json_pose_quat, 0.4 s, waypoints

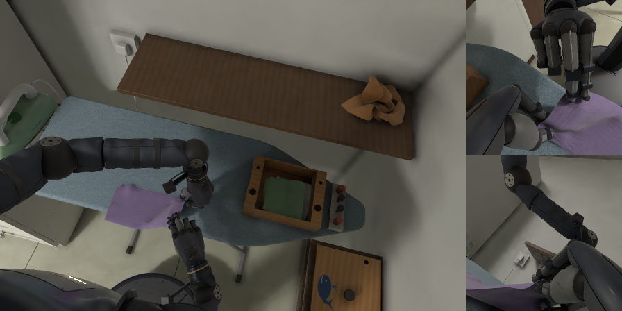R 344 -88 956, 74 56 -37, 30 23 93, 0, tips 14 39 125, 25 48 125, 6 50 127, -11 43 56, -22 42 51. L 416 -99 926, 0 51 -86, 41 78 47, 0, tips 14 -37 125, 22 -49 125, 8 -48 126, -10 -41 57, -21 -41 51. Base. Camera 120 -253 1833, 47 5 -88, 22 -97 7
{"right": {"position": [0.344, -0.088, 0.956], "rotation": [0.250, 0.368, 0.743, 0.501], "gripper": 0.000, "thumb": [0.014, 0.039, 0.125], "index": [0.025, 0.048, 0.125], "middle": [0.006, 0.050, 0.127], "ring": [-0.011, 0.043, 0.056], "little": [-0.022, 0.042, 0.051]}, "left": {"position": [0.416, -0.099, 0.926], "rotation": [0.054, -0.203, -0.942, -0.260], "gripper": 0.000, "thumb": [0.014, -0.037, 0.125], "index": [0.022, -0.049, 0.125], "middle": [0.008, -0.048, 0.126], "ring": [-0.010, -0.041, 0.057], "little": [-0.021, -0.041, 0.051]}, "base": [0.000, 0.000, 0.000]}

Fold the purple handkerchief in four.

{"right": {"position": [0.337, -0.072, 0.970], "rotation": [0.192, 0.365, 0.808, 0.421], "thumb": [0.018, 0.066, 0.114], "index": [0.020, 0.036, 0.120], "middle": [0.005, 0.035, 0.118], "ring": [-0.010, 0.043, 0.056], "little": [-0.021, 0.041, 0.051]}, "left": {"position": [0.417, -0.076, 0.959], "rotation": [0.070, -0.194, -0.961, -0.186], "thumb": [0.017, -0.065, 0.113], "index": [0.020, -0.037, 0.120], "middle": [0.005, -0.036, 0.119], "ring": [-0.011, -0.043, 0.055]}}
